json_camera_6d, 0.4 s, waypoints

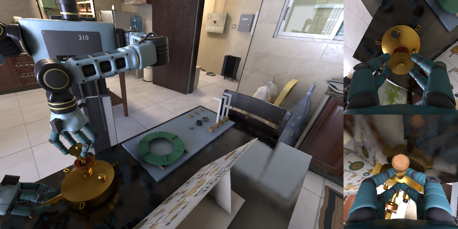R -376 256 479, 66 39 65, -67 -8 73, 14, tips 18 -16 130, 19 14 130, -19 5 130, -19 -5 130. L -281 99 469, -5 86 51, 99 10 -7, 40, tips 19 28 131, 19 -28 131, -19 -27 131, -19 27 131. Base. Camera 1302, 5 -86 -51
{"right": {"position": [-0.376, 0.256, 0.479], "rotation": [-0.338, 0.918, -0.208, -0.674, -0.081, 0.734], "gripper": 0.014, "thumb": [0.018, -0.016, 0.130], "index": [0.019, 0.014, 0.130], "middle": [-0.019, 0.005, 0.130], "ring": [-0.019, -0.005, 0.130]}, "left": {"position": [-0.281, 0.099, 0.469], "rotation": [0.117, -0.503, 0.856, 0.992, 0.105, -0.074], "gripper": 0.040, "thumb": [0.019, 0.028, 0.131], "index": [0.019, -0.028, 0.131], "middle": [-0.019, -0.027, 0.131], "ring": [-0.019, 0.027, 0.131]}, "base": [0.000, 0.000, 0.000]}

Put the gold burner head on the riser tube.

{"right": {"position": [-0.377, 0.256, 0.479], "rotation": [-0.339, 0.917, -0.209, -0.674, -0.082, 0.734], "gripper": 0.000, "thumb": [0.018, -0.003, 0.125], "index": [0.020, -0.007, 0.120], "middle": [-0.019, -0.016, 0.118], "ring": [-0.019, 0.015, 0.119]}, "left": {"position": [-0.280, 0.104, 0.472], "rotation": [0.117, -0.503, 0.856, 0.992, 0.105, -0.074], "gripper": 0.025, "thumb": [0.019, 0.022, 0.130], "index": [0.019, -0.018, 0.129], "middle": [-0.019, -0.018, 0.129], "ring": [-0.019, 0.018, 0.129]}, "base": [0.000, 0.000, 0.000]}
